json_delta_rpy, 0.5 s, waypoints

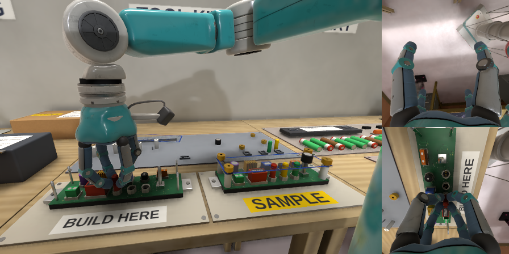R 397 -147 895, 1 0 -100, -12 99 0, 12, tips 0 -12 122, 13 0 122, 0 14 122, -12 0 122. L 311 398 1148, 0 0 -100, 0 -100 0, 126, tips 0 73 123, 73 0 123, 0 -73 123, -73 0 123. Base. Head -46 17. Camera 142 -67 1057, 67 -69 -29, -72 -70 0

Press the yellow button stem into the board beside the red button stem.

{"right": {"position": {"x": -9.6, "y": -27.7, "z": 45.1}, "rotation": {"roll": 0.0, "pitch": 0.0, "yaw": 0.7}, "grip": 0.14, "thumb": {"thumb_x": 0.0, "thumb_y": -3.7, "thumb_z": 1.0}, "index": {"index_x": 2.7, "index_y": 0.0, "index_z": 0.5}, "middle": {"middle_x": 0.0, "middle_y": 2.2, "middle_z": 1.0}, "ring": {"ring_x": -2.6, "ring_y": 0.0, "ring_z": 0.5}}, "left": {"position": {"x": -0.1, "y": 0.0, "z": 0.0}}}
